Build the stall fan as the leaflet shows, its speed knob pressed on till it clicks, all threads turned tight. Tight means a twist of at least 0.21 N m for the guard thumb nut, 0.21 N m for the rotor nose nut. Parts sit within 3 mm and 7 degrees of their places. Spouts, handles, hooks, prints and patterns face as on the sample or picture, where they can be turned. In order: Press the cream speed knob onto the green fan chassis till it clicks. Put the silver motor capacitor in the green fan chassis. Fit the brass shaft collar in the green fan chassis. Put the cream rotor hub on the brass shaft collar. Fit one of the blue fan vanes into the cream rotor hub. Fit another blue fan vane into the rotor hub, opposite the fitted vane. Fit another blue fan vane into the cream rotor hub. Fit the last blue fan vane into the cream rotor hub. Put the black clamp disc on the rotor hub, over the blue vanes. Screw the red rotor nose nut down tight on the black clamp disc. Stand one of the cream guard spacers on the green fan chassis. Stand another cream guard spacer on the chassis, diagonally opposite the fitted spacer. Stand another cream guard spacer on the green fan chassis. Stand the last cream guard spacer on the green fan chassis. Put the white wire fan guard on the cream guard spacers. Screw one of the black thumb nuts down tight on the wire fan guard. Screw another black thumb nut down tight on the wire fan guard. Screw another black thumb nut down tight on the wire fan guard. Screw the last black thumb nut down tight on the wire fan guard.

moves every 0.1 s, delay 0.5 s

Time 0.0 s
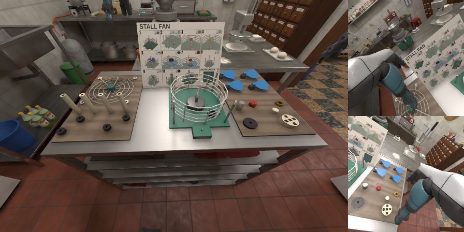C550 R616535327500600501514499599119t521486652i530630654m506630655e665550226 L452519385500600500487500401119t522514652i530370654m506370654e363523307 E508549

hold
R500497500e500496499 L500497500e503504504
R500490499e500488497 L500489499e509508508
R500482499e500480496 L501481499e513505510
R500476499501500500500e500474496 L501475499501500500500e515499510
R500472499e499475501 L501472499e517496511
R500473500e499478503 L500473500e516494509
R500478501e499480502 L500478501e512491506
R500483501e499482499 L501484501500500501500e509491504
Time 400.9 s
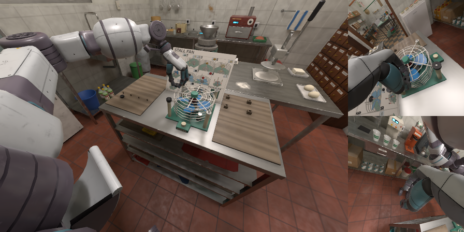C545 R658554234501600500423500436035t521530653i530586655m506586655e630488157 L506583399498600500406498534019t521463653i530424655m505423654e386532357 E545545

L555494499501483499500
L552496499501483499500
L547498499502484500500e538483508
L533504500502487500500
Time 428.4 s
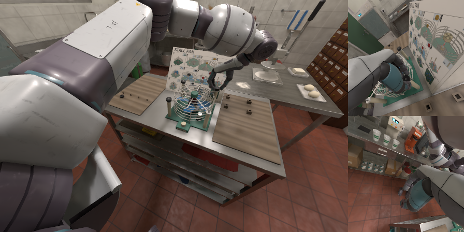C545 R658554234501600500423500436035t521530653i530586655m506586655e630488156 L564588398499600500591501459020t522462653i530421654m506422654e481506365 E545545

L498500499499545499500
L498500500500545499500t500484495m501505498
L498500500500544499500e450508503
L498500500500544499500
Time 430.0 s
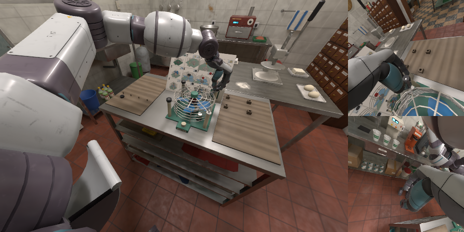C545 R658554234501600500423500436035t521530653i530586655m506586655e630488157 L563588397499600502406499466019t523461653i530422654m506422654e427513370 E545545

L500500502499539500500
L500500503499543501500e541515506
L501500503499545501500
L501500502499545501500e553506502
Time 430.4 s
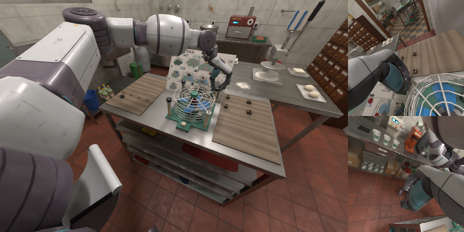C545 R658554234501600500423500436035t521530653i530586655m506586655e630488157 L563588397499600502401499511019t523461653i530422654m506422654e428519371 E545545

L501500502499544501500
L501500502500544501500e555503497
L501500501500545501500
L502500501500545502500e555497491
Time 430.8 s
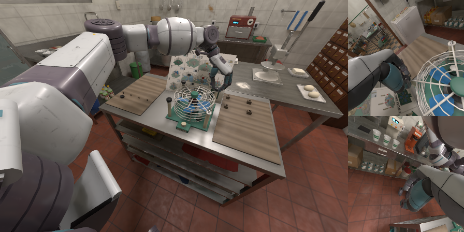C545 R658554234501600500423500436035t521530653i530586655m506586655e630488157 L562588397500600501423499564019t522460653i530421655m506422654e439525374 E545545

L502500501500545502500
L502499500501544502500t499491497i499507498m501505498e543493489
L502500500501543502500t500498500i500502500m500501500e538482488
Re501502500 L502500500501541502500t500501500i500499500m500499500e533468486
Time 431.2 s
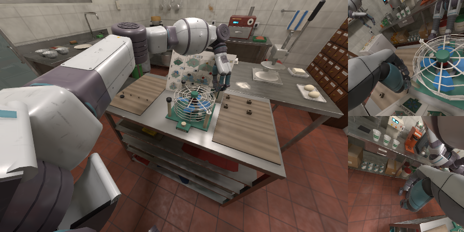C545 R658554234501600500423500436035t521530653i530586655m506586655e630488157 L562588398501600500478500598019t522460653i530421655m506422654e460528374 E545545

L501499500500535502500e525468486
L501499500500528501500i500499500m500499500e515476490
L500501500500516501500t500501500i500499500m500499500
L500500500501504501500t500503500i500497500m500496500
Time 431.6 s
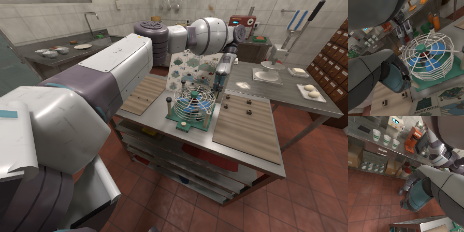C545 R658554234501600500423500436035t521530653i530586655m506586655e630488157 L563589398501600499542500591019t522461653i530421655m506422654e479527370 E545545

L499500500501490501500t499507500i500494500m500493500
L499500500500477500500t499507500i500496500m500495500e493504503
L499500500500466500500t499504500i499499500m500498500
L499500500500459500500t500501500e477504507
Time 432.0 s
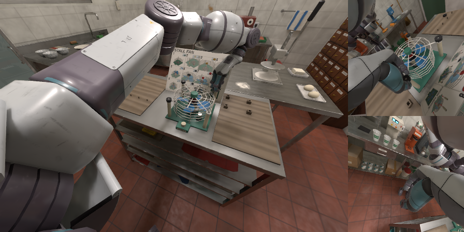C545 R658554234501600500423500436035t521530653i530586655m506586655e630488157 L563589398500600499578501562023t522463653i531419655m506420655e489516366 E545545

L499500500500455499500
L499500500499454499500e461500510
L498501499499454499500e453505512
L499499499499454499500
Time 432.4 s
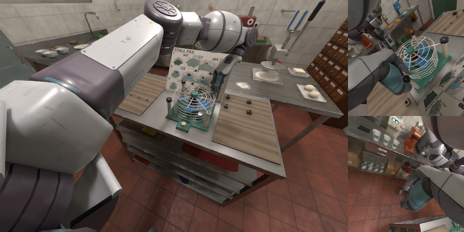C545 R658554234501600500423500436035t521530653i530586655m506586655e630488156 L563589398499600500564501577035t521470653i531414655m505414655e489516366 E545545

L499499499499454498500
L500500499500454498500e441509507
L500499499500454498500
L500499499499454498500e446495499
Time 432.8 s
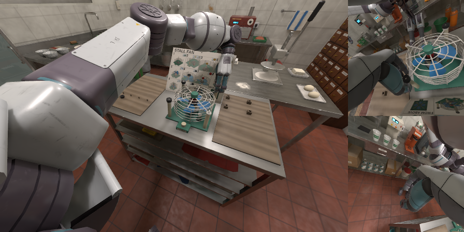C545 R658554234501600500423500436035t521530653i530586655m506586655e630488156 L563589398498600500505500600035t521470653i530415655m505414655e478517369 E545545

L500497499500455498500
L500499499500456498500e460483494
L500499499500460498500
L501499499500464498500e477474491
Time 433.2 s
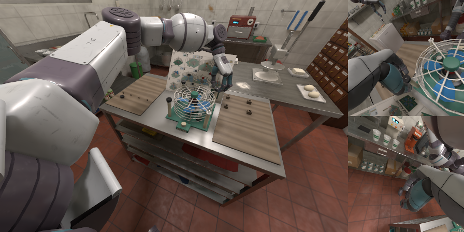C545 R658554234501600500423500436035t521530653i530586655m506586655e630488156 L563589397498600501442498581035t521470653i530415655m505414655e456519373 E545545

L501500499501466498500
L501499500501469499500
L500499499500472499500e499475492
L501499499500474499500e499485495
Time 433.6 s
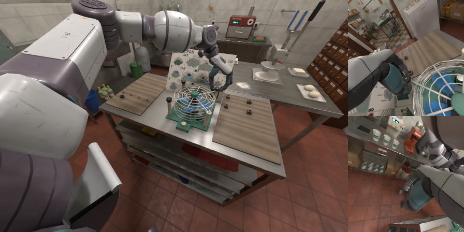C545 R658554234501600500423500436035t521530653i530586655m506586655e630488156 L563588398498600500405498530035t521470653i530415655m505414655e437514372 E545545

L500500499501473500500e500494498
L501500500501472501500e501502501
L501500500501472500500e503511504
L501501500501468500500e505520507
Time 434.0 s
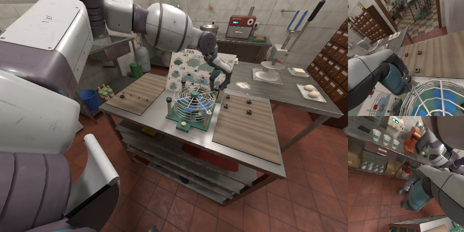C545 R658554234501600500423500436035t521530653i530586655m506586655e630488157 L563588398499600500402499482035t521470653i530415655m505414655e431503368 E545545

L501500500501462500500e513525509
L501500500501462500500t500496500i500504500m500504500e520520508
L502500500501467501500t500494500i500506500m500505500
L501500500501477501500i500506500m500505500
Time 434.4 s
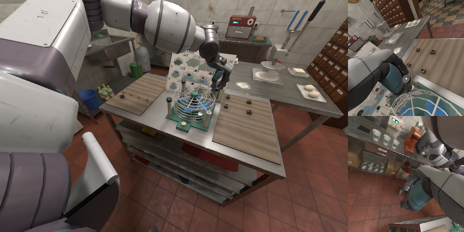C545 R658554234501600500423500436035t521530653i530586655m506586655e630488156 L564588397499600500416499445035t521470653i530415655m505414655e431500367 E545545

L501500500500489501500t500499500i500506500m500505500
L500500500t501500500i500506500m500505500
Li500501500m500505500
Li500500499m500506500
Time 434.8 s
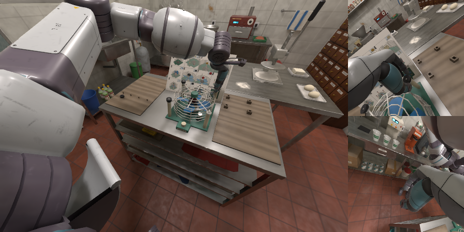C545 R658554234501600500423500436035t521530653i530586655m506586655e630488156 L564588398500600501455501411031t521468653i530417655m505416655e435508370 E545545

L500500499500506500500m500506500
L500500499500516500500t501493499i500507499m500502499
L499501499500527500500t502480495i500515496m501505497
L499501499500535500500t503467489i500523492m501509495e472510499
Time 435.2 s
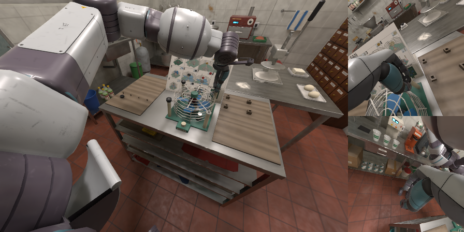C545 R658554234501600500423500436035t521530653i530586655m506586655e630488156 L564588398500600501469501405024t521467654i530422656m506423655e441508371 E545545

L499501499500538500500t504461485i499527489m501512494
L499500499499537499500e479507498
L499500500499535499500i498528489m501513494
L499500500499533499500
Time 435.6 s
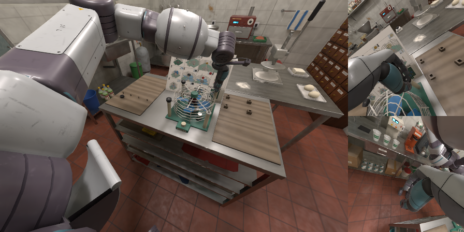C545 R658554234501600500423500436035t521530653i530586655m506586655e630488156 L564588398499600501455500411021t522466654i530423655m505426655e438509371 E545545

L499500500499532500500
L500500500499532500500e500523504
L500500500499533500500e505533506
L499501500500534500500
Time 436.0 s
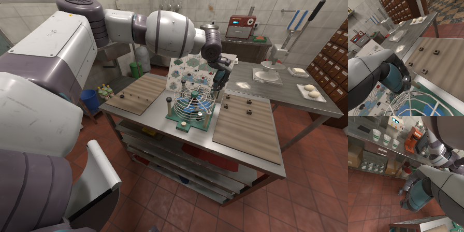C545 R658554234501600500423500436035t521530653i530586655m506586655e630488156 L564588398499600501415500447018t521463653i529423655m505426654e428512370 E545545

L499501500500537500500
L499500500500540501500
L499501500500542501500
L499500500500543501500t502463485i502530488m501511495e543508504
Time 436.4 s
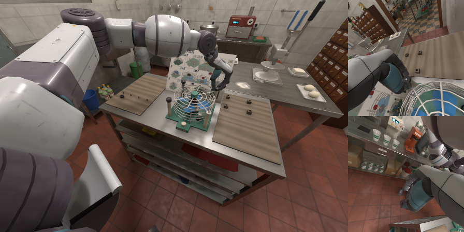C545 R658554234501600500423500436035t521530653i530586655m506586655e630489156 L563588397499600501400499492018t522464653i527423655m506427654e427520371 E545545

L499500500500543501500
L499500500500541501500e547502500
L500499500500536501500i491519491m501513494
L500499499501526501500
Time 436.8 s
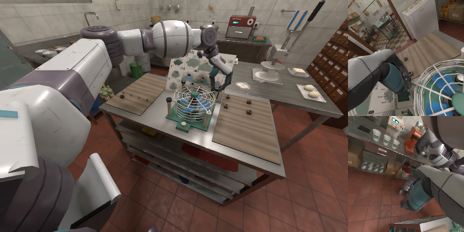C545 R658554234501600500423500436035t521530653i530586655m506586655e630488156 L563589397500600501411499546018t522463653i527422655m506427654e434530374 E545545

L501499499501518501500e524495498
L502500500501515501500i497524490
L503500501501514502500e522491497
L503500501501514501500
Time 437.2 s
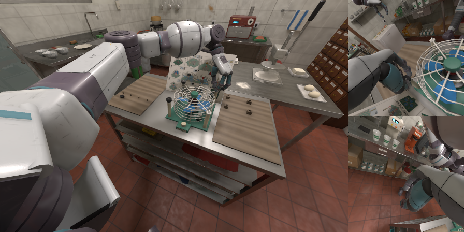C545 R658554234501600500423500436035t521530653i530586655m506586655e630488156 L563589397501600499453501588013t523462653i539431654m505426654e452533374 E545545

L502499501502515501500
L502500501502515501500t497465486i499526489m503513493
L502500501501515501500
L501500501501515500500
